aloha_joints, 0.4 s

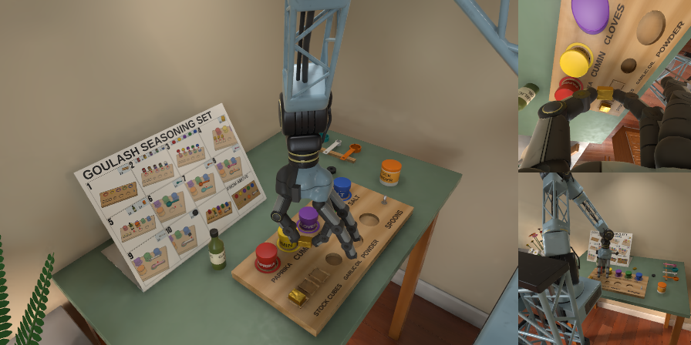R joints -38 41 -40 127 52 41 112, 529 62 106, -14 9 -99, -90 -43 8, 25, tips 0 -25 176, 30 102 173, 0 24 178, -30 103 172. Torso joints 645. Camera 166 518 686, 60 -55 -58, -70 -72 -5
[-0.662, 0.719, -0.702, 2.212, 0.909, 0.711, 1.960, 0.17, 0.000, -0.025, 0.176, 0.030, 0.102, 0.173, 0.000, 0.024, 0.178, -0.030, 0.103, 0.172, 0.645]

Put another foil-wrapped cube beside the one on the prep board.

[-0.689, 0.728, -0.643, 2.318, 1.137, 0.662, 2.119, 0.06, 0.000, -0.020, 0.175, 0.030, 0.102, 0.173, 0.000, 0.017, 0.176, -0.030, 0.103, 0.172, 0.645]
